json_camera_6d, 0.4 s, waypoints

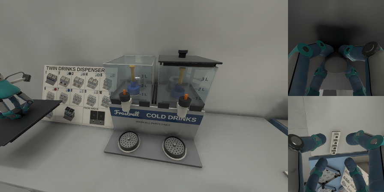R 296 53 117, 21 73 65, 72 -57 40, 42, tips 0 -28 123, 28 0 123, 0 28 123, -28 0 123. L -459 65 351, 1 85 52, 78 -33 53, 17, tips 0 15 119, 14 0 119, 0 -16 121, -16 0 120. Base. Head 30 30. Camera 1122, 0 -87 -50
{"right": {"position": [0.296, 0.053, 0.117], "rotation": [-0.658, -0.387, 0.645, 0.722, -0.566, 0.397], "gripper": 0.042, "thumb": [0.000, -0.028, 0.123], "index": [0.028, 0.000, 0.123], "middle": [0.000, 0.028, 0.123], "ring": [-0.028, 0.000, 0.123]}, "left": {"position": [-0.459, 0.065, 0.351], "rotation": [-0.627, -0.398, 0.670, 0.779, -0.333, 0.531], "gripper": 0.017, "thumb": [0.000, 0.015, 0.119], "index": [0.014, 0.000, 0.119], "middle": [0.000, -0.016, 0.121], "ring": [-0.016, 0.000, 0.120]}, "base": [0.000, 0.000, 0.000], "head": [0.531, 0.525]}

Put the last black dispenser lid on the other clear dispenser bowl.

{"right": {"position": [0.296, 0.053, 0.117], "rotation": [-0.659, -0.388, 0.645, 0.722, -0.566, 0.397], "gripper": 0.043, "thumb": [0.000, -0.028, 0.123], "index": [0.027, 0.000, 0.123], "middle": [0.000, 0.028, 0.123], "ring": [-0.028, 0.000, 0.123]}, "left": {"position": [-0.397, -0.010, 0.336], "rotation": [-0.620, -0.400, 0.675, 0.784, -0.343, 0.517], "gripper": 0.002, "thumb": [0.000, -0.009, 0.102], "index": [-0.018, 0.001, 0.092], "middle": [-0.001, 0.019, 0.090], "ring": [0.019, 0.001, 0.090]}, "base": [0.000, 0.000, 0.001], "head": [0.531, 0.525]}
